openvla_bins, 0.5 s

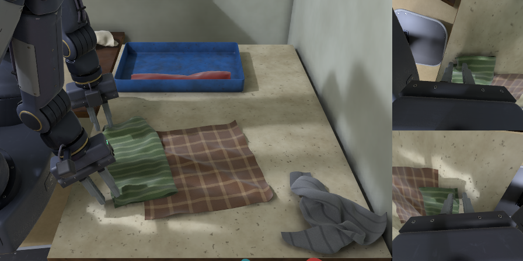R -179 128 817, 37 76 54, -89 46 -4, 22. L -231 -17 1007, 13 80 59, 95 -27 16, 22. Base. Camera 611, 0 -81 -59

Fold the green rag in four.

130 103 104 129 117 151 51 129 102 111 126 115 135 50 128 128 128
